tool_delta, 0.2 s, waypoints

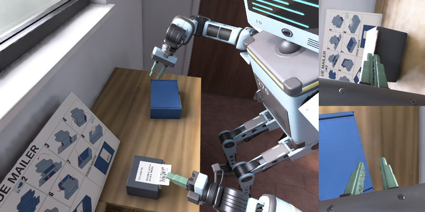R 3 552 778, -40 88 -25, -91 -42 -1, 28. L 63 638 312, -88 17 45, 16 98 -7, 0. Base. Camera 719, 3 70 72, 100 -4 0

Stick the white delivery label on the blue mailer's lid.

R500500500 L503489491499500502499 B500500500
